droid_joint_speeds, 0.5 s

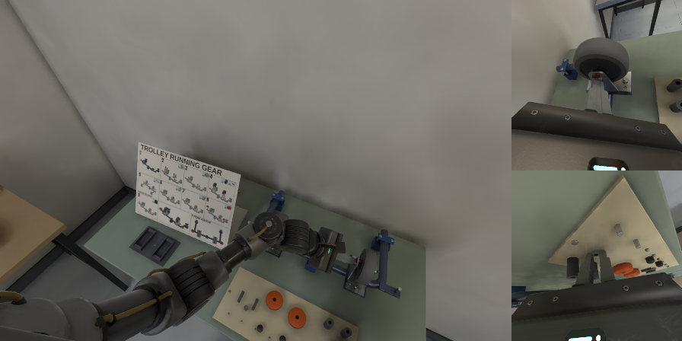R joints 23 46 -117 114 43 -43 -143, 247 -191 16, 46 34 -82, -59 81 0, 12. L joints 27 -8 -43 67 -49 -27 155, 450 -215 136, 7 -82 -56, -83 26 -49, 0. Torso joints 926. Base. Camera 129 13 816, 68 10 -73, 15 -99 0

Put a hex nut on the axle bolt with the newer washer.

[-0.04, 0.34, 0.04, 0.40, 0.30, 0.46, 0.23, 1.00, 0.00, 0.00, 0.00, 0.00, 0.00, 0.00, 0.00, 1.00, 0.000, 0.000, 0.000, 0.000]
